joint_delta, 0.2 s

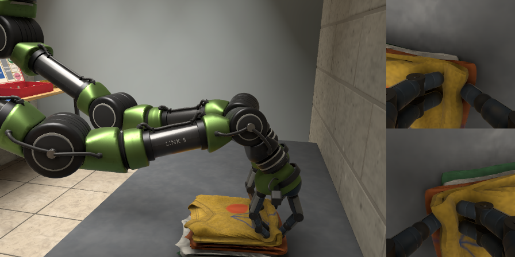R joints -14 54 47 -11 -62 -160, 805 -55 887, 0 4 -100, -100 6 0, 14, tips 0 -17 145, 12 14 146, -12 15 146. L joints -13 53 48 -11 -63 -160, 803 64 888, 0 -3 -100, 100 8 0, 18, tips 0 19 146, 12 -16 146, -12 -16 146. Torso joints 533. Base. Camera 705 -676 1268, -11 96 -26, 99 12 1

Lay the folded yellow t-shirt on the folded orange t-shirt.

R500503493500504501511t500496500i500508501m500506501 L501503492500505500508t500502500i500493501m500493501 B500500500
